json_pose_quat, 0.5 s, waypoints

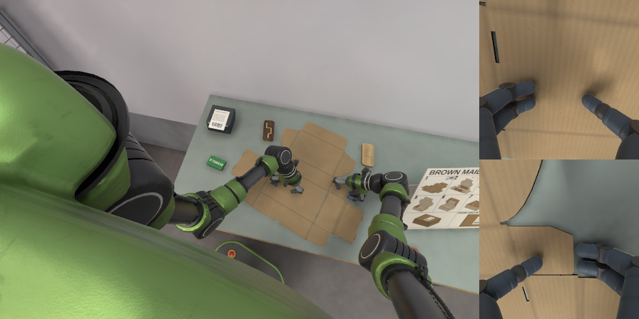R 600 -181 3, 0 10 -99, 0 -99 -10, 40, tips 0 -29 129, 12 28 131, -12 28 131. L 478 47 11, 0 0 -100, 0 -100 0, 59, tips 0 38 137, 12 -38 138, -12 -38 137. Base. Camera 83 33 926, 39 25 -89, 53 -85 0
{"right": {"position": [0.600, -0.181, 0.003], "rotation": [0.051, -0.999, 0.001, -0.002], "gripper": 0.040, "thumb": [0.000, -0.029, 0.129], "index": [0.012, 0.028, 0.131], "middle": [-0.012, 0.028, 0.131]}, "left": {"position": [0.478, 0.047, 0.011], "rotation": [0.002, 1.000, 0.002, 0.002], "gripper": 0.059, "thumb": [0.000, 0.038, 0.137], "index": [0.012, -0.038, 0.138], "middle": [-0.012, -0.038, 0.137]}, "base": [0.000, 0.000, 0.000]}

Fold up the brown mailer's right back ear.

{"right": {"position": [0.600, -0.173, 0.006], "rotation": [0.051, -0.999, 0.001, -0.001], "middle": [-0.012, 0.027, 0.131]}, "left": {"position": [0.478, 0.048, 0.000], "rotation": [0.000, 1.000, 0.002, 0.000], "gripper": 0.061, "thumb": [0.000, 0.040, 0.139], "index": [0.012, -0.038, 0.141], "middle": [-0.012, -0.038, 0.140]}}
